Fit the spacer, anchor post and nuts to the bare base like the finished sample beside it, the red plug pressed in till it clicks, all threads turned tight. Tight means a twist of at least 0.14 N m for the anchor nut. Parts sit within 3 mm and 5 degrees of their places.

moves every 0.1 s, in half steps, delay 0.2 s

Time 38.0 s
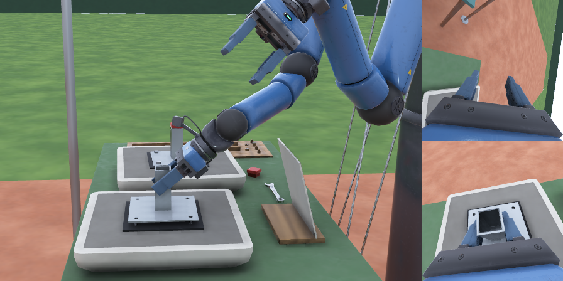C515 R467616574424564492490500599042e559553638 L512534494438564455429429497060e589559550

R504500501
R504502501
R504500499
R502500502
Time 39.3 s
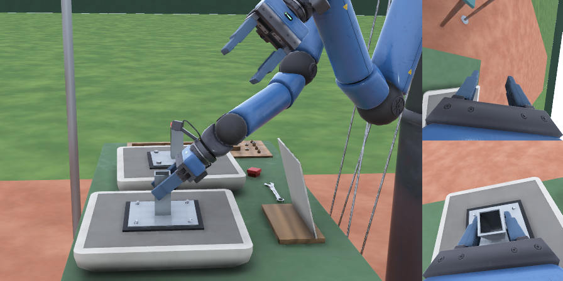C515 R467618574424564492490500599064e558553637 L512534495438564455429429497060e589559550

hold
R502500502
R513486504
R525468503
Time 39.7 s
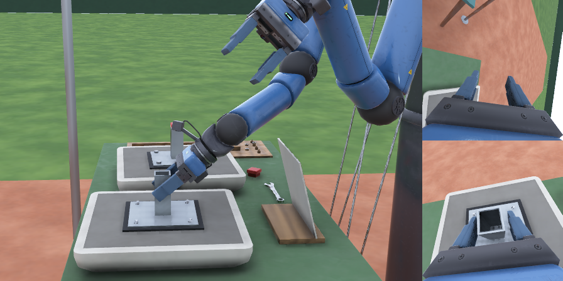C515 R467619574424564492490500599064e558553638 L512534494438564455429429497060e589559550

R540452504
R548438507497502496500
R558422517495506493500
R563410529492508489500
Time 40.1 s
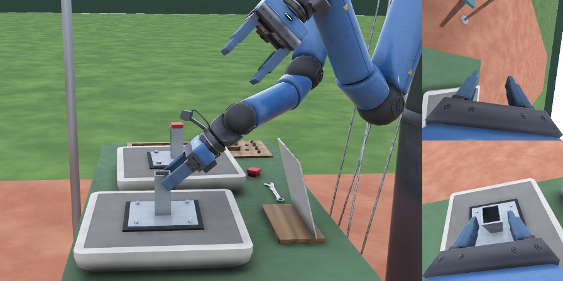C515 R475609575425565492490501600064e565557644 L512534494438564455429429497060e589559550

R558410548491508487500
R546418570491510487500
R529436594489512486500
R514454611489514484500
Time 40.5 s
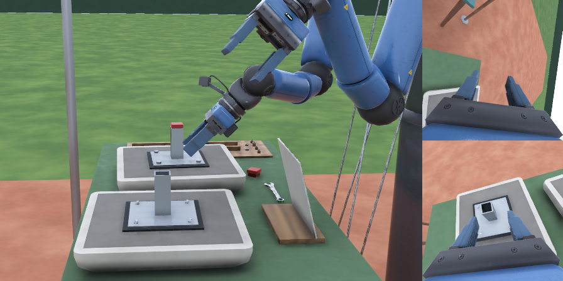C515 R488590585430571492497508600064e573562655 L512534494438564455429429497060e589559550

R503474622489516484500
R498490625489518484500
R496504627489518484500
R496514627490518482500
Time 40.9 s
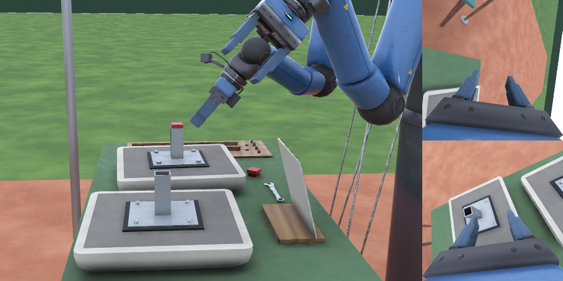C515 R490583611438578492509517598064e580564667 L512534495438564455429429497060e589559550

R496520625490520482500
R498524625489522484500
R502528624489522484500
R506532623490522482500
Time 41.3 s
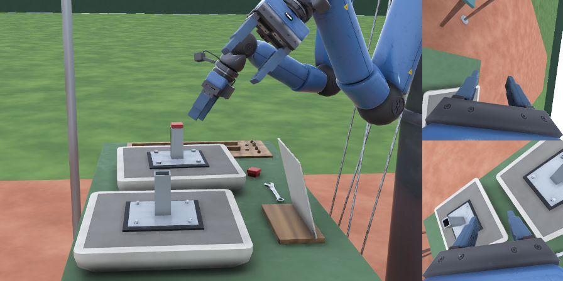C515 R489587638448585493525523594064e587565674 L512534495438564455429429497060e589559550

R508534623492524481500
R510536622492524481500
R514538622493524483500
R515538619493526483500
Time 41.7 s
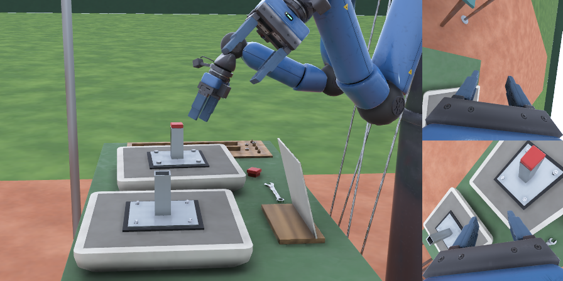C515 R490595665460591494544525586064e590565673 L512534495438564455429429497060e589559550

R519540621495526483500
R523540620497526482500
R527542619497526482500
R529542619497526482500
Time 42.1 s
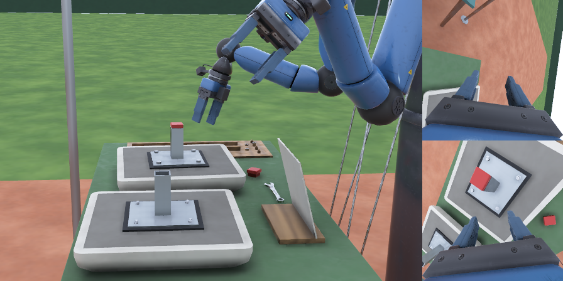C515 R495603691471595495563523574064e587565673 L512534495438564455429429497060e589559550

R533542618497526484500
R535542617499526484500
R539542617499524484500
R541542614499524486500
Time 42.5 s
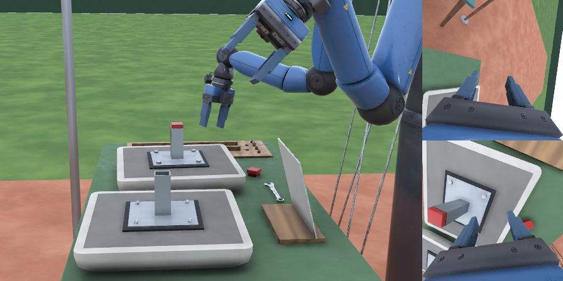C515 R502612717481598496578517560064e580564677 L512534495438564455429429497060e589559550

R545542614502524487500
R547542613502522487500
R551542612502522487500
R552540610502522489500
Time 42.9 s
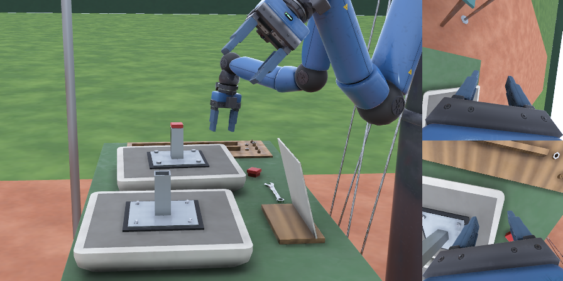C515 R511622741490599497589510545064e573563686 L512534495438564455429429497060e589559550

R556540607502520491500
R557540605502516491500
R558540599502514491500
R554536589503512493500
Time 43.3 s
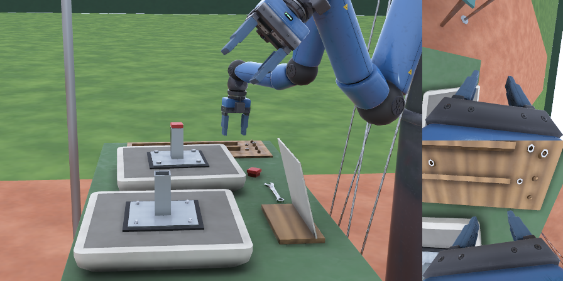C515 R523631765496600498595504532064e569559700 L512534495438564455429429497060e589559550

R544528567503510495500
R529522543504506497500
R514522522
R505522505
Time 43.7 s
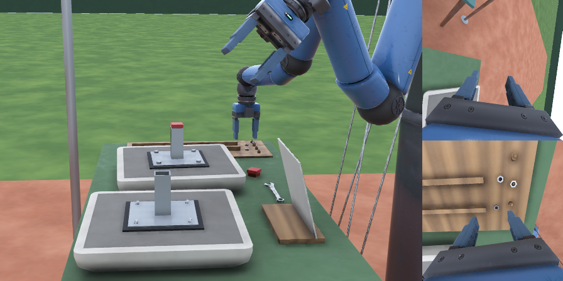C515 R533638780499600499597501525064e567554712 L512534495438564455429429498060e589559550

R500514500
hold
hold
hold
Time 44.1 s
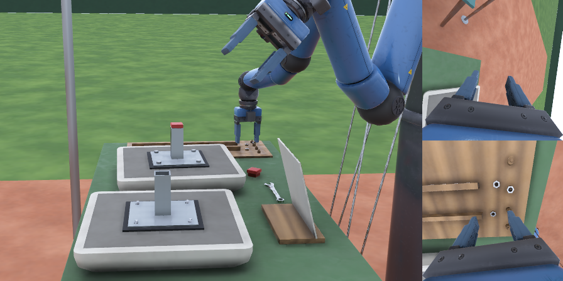C515 R533641780500600500597500525064e566553714 L512534494438564455429429497060e589559550

hold
hold
R500502500
hold
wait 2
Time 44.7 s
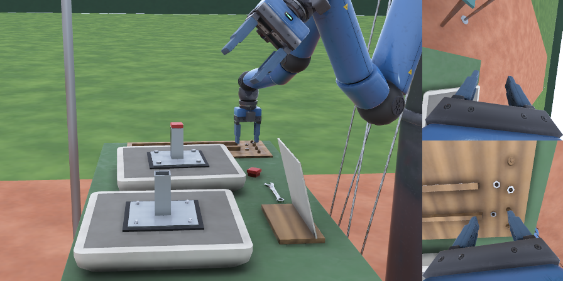C515 R534641780500600500597500525064e566553714 L512534495438564455429429497060e589559550

R500498502500500500460
R500498500500500500460
R500500500500500500460
hold
hold
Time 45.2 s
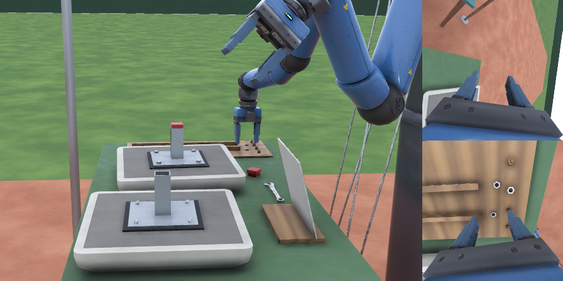C515 R533641780500600500597500525064e566553714 L512534495438564455429429497060e589559550

R500498500500500500468
hold
R500500500
R502506500
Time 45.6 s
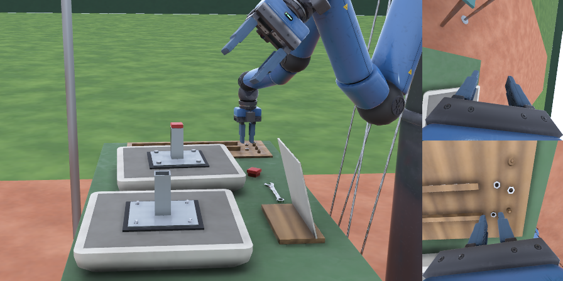C515 R533641781500600500597500525024e566553714 L512534495438564455429429497060e589559550

R502516500
R502522500
R502524502
R502522502
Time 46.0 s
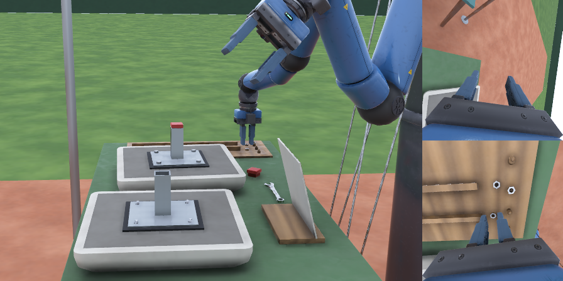C515 R534644780500600500597500525023e565552715 L512534495438564455429429497060e589559550

R500518500
R500510500
hold
hold
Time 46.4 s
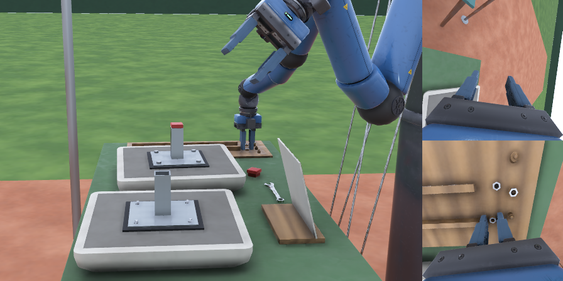C515 R534648781500600500597500525023e564550718 L512534495438564455429429497060e589559550

hold
hold
R500500500500500500477
hold
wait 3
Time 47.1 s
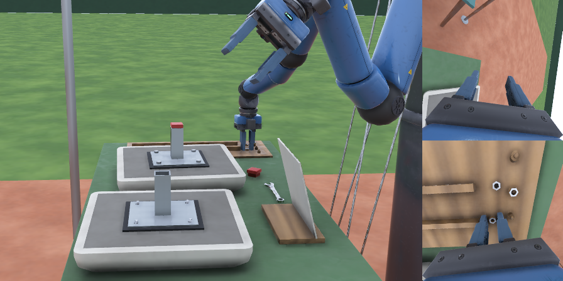C515 R534648781500600500597500525014e564550718 L512534495438564455429429497060e589559550

hold
R500490500
R500476500
R497462486500498498500
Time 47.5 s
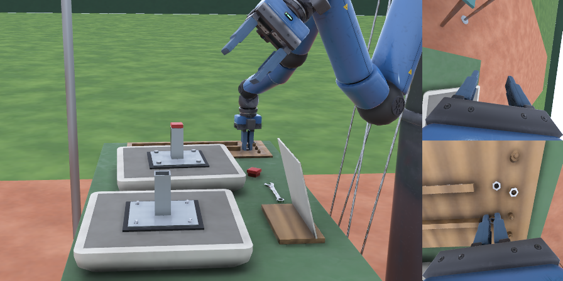C515 R534647781500600500597500525012e565550717 L512534495438564455429429497060e589559550

R491448465500492498500
R483446436500486500500
R476450409500482500500
R471456392498478500500
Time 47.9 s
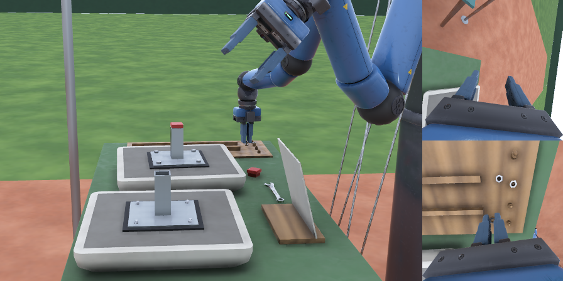C515 R532637773500600500595500530012e569557705 L512534495438564455429429497060e589559550

R469462384498474500500
R469470384498472500500
R469474384498470500500
R469476382498468500500
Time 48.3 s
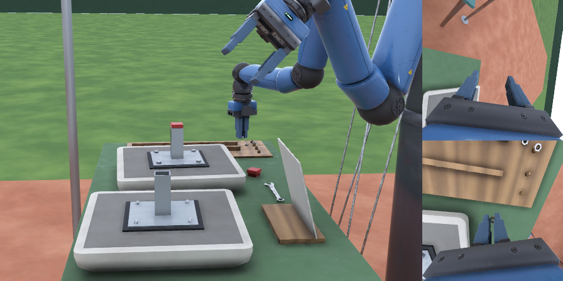C515 R526629749500600501588500547012e575563687 L512534494438564455429429497060e589559550

R469478382498466500500
R469478382498466500500
R469480382498464500500
R469482382498462500500
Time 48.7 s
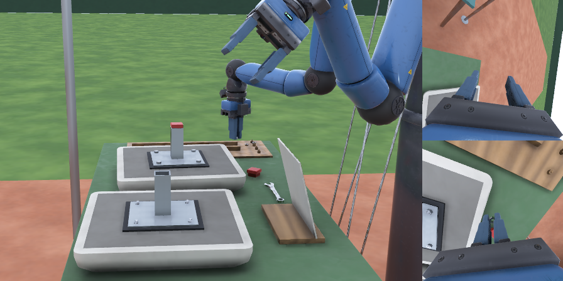C515 R519623724500600501574500568012e583565675 L512534495438564455429429497060e589559550

R469484382498462500500
R468484380498462500500
R466484380498462500500
R468486380498460500500
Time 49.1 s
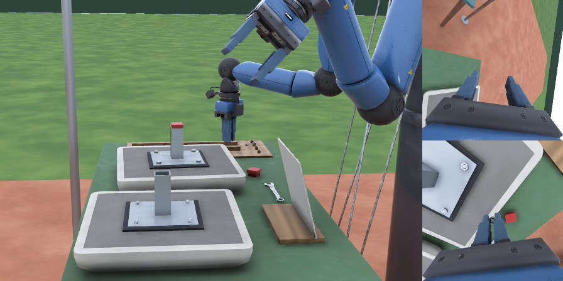C515 R512619698500600501552499586012e588565673 L512534495438564455429429497060e589559550

R468488380498460498500
R468488380498462498500
R466488380498462500500
R468490380498462500500
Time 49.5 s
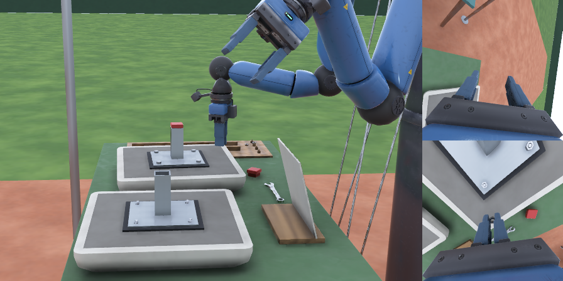C515 R505616672500600501525499597012e585565673 L512534495438564455429429497060e589559550

R466490380498464500500
R466492380498464500500
R468494378498464500500
R468496378498466500500
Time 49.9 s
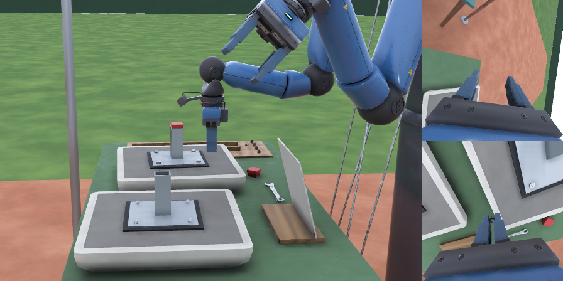C515 R499614646500600501497499600012e574564670 L512534495438564455429429497060e589559550

R466496378498470500500
R466500378498472500500
R468504380498472500500
R469508382500474500500
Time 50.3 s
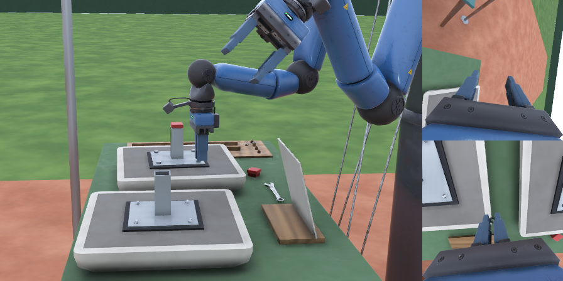C515 R492614620500600500474500597012e561560659 L512534495438564455429429497060e589559550

R470516386500478500500
R475526405498482500500
R485534434498486500500
R493536463498492500500
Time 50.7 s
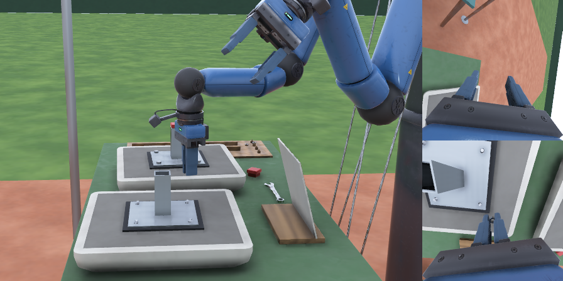C515 R485618596501600501458499591012e548552644 L512534494438564455429429497060e589559550

R497534486
R500524498
hold
hold
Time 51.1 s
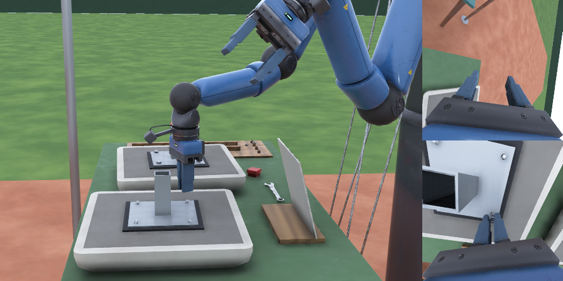C515 R484625592501600500455500589012e545548640 L512534494438564455429429497060e589559550

hold
hold
R502508500
R504514499
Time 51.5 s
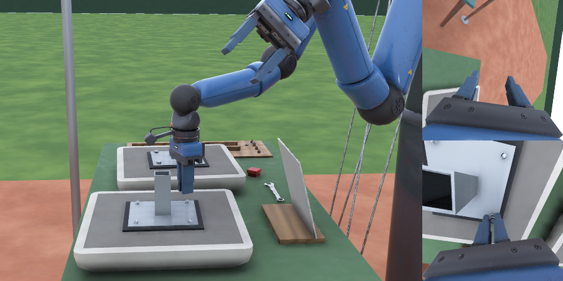C515 R484625591500600500455500589012e545548640 L512534494438564455429429497060e589559550

R504516499
R504516499
R504512499
R502508500
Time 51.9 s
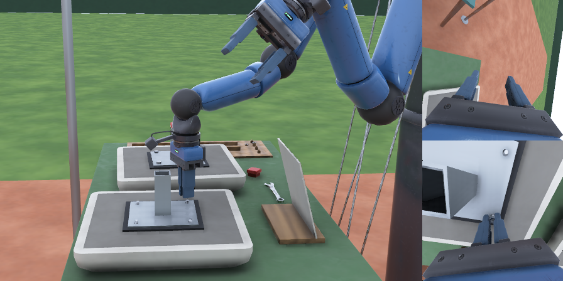C515 R485628591500600500455500589012e545548640 L512534495438564455429429497060e589559550

R500506500
R500506500
R500504500
R500504500500506502500
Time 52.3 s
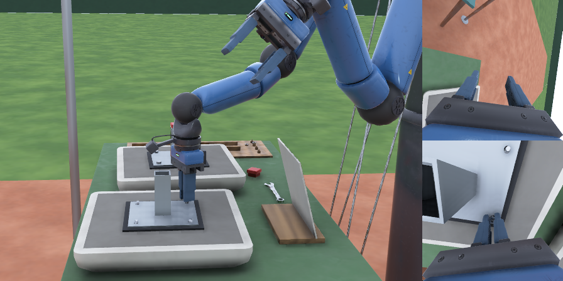C515 R485630591500600500455500589012e544547639 L512534495438564455429429497060e589559550

R500502500500546502500
R500504500500588500500
R500504500500606500500
R500504500500610500500
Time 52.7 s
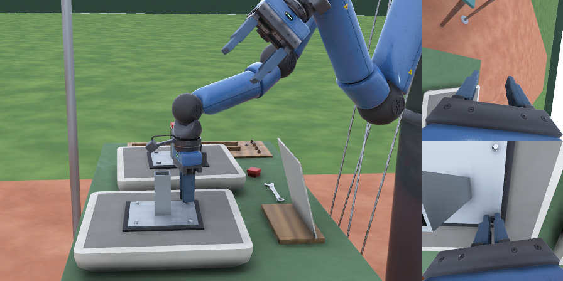C515 R485630591500600500487500599012e544547639 L512534495438564455429429497060e589559550

R500504500500610500500
R500504500500610500500
R502504500500610500500
R502504500500610500500
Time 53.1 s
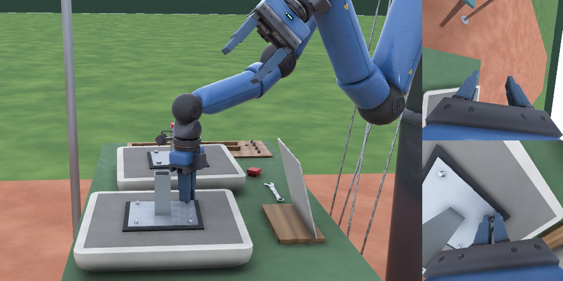C515 R485630592500600500565500576012e544547640 L512534495438564455429429497060e589559550

R502504500500610500500
R502504500500612500500
R502504500500612500500
R502504500500610500500
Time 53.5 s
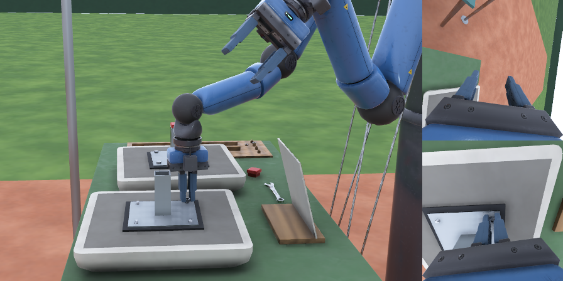C515 R486630592500600500600500502012e545548640 L512534495438564455429429497060e589559550

R502504498500610500500
R502504498500610500500
R502504498500610500500
R502504498500610500500
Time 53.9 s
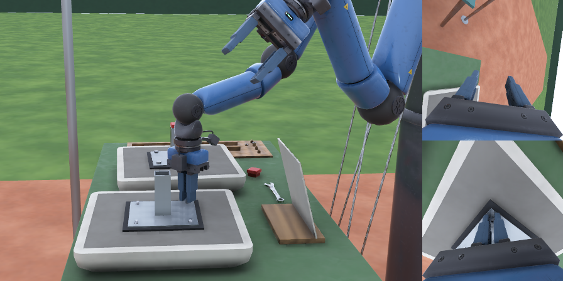C515 R486630592500600500569500428012e545548640 L512534495438564455429429497060e589559550

R502504498500610500500
R500504498500610500500
R500504498500610500500
R500504498500612500500
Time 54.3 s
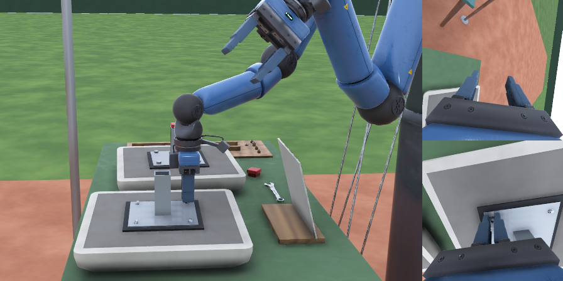C515 R486631591500600500493500400012e545548640 L512534495438564455429429497060e589559550

R500504498500610500500
R500504498500610500500
R500504498500610500500
R500504498500610500500
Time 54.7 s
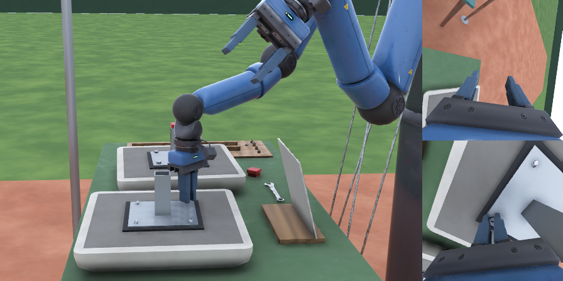C515 R486631591500600500421500439012e545547639 L512534495438564455429429497060e589559550

R500504498500612500500
R500504498500612500500
R500504500500610500500
R500504500500602500500
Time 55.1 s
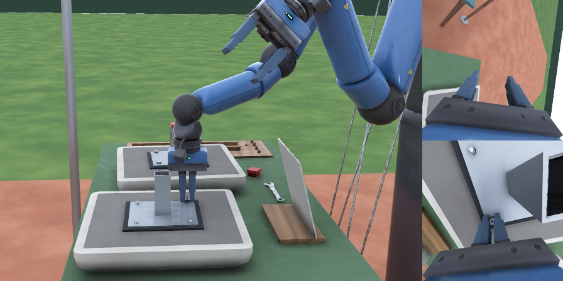C515 R486631591500600500402500518012e544547639 L512534495438564455429429498060e589559550

R500504500500564500500
R500504500500522500500
hold
hold
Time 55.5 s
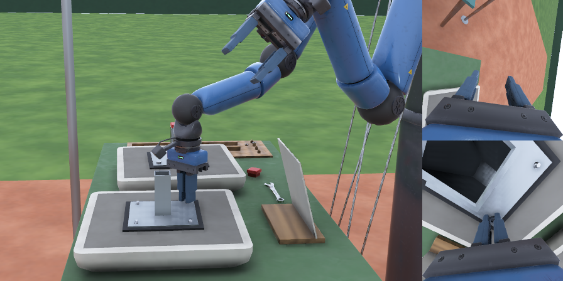C515 R485631591500600500422500562012e544547639 L512534495438564455429429497060e589559550

R500504498500500500511
hold
hold
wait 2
R500500500
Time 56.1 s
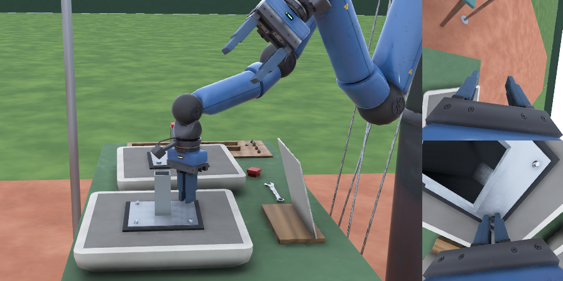C515 R485631591500600500422500563023e544547639 L512534495438564455429429497060e589559550

R502488502
R503472504500498500500
R505458517500496500500
R510448543500494500500
